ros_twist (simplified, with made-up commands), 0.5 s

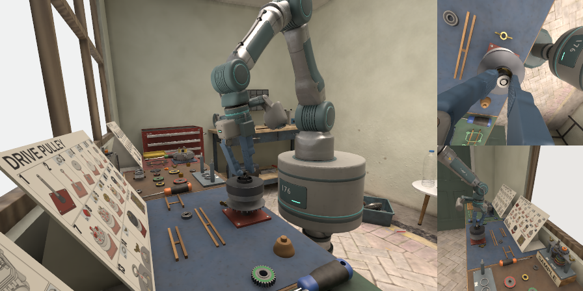R 465 133 138, -18 0 -98, -98 0 18, 24. Base. Camera 789 606 300, -44 -88 -16, -89 46 -5

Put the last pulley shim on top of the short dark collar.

twist: {linear: {x: 0.000, y: 0.001, z: -0.022}, angular: {x: 0.00, y: 0.00, z: 0.00}}
gripper: {position: 0.016}
cmd_vel: {linear: {x: 0.000, y: 0.000}, angular: {z: 0.000}}
